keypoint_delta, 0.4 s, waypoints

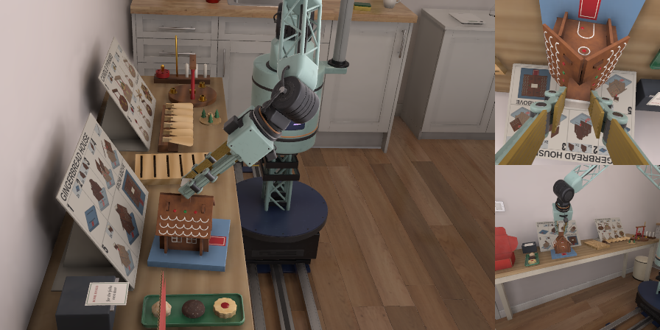R -98 752 1187, -70 71 2, -3 0 -100, 40. Base. Camera 944, 3 50 86, 100 -6 0

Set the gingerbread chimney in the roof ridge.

R500500500501500517500500484 B500500500
